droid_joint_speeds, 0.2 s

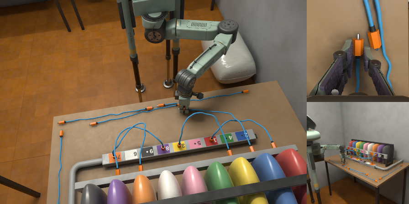R joints -75 94 87 128 -93 -91 55, 602 79 21, 1 3 -100, -95 31 0, 16. Torso joints 600. Base. Camera 1200 -120 1078, -53 4 -85, 16 99 -5

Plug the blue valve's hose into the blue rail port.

[0.00, 0.16, -0.24, -0.01, -0.19, -0.13, 0.01, 1.00, -0.002, 0.000, 0.000, 0.00]
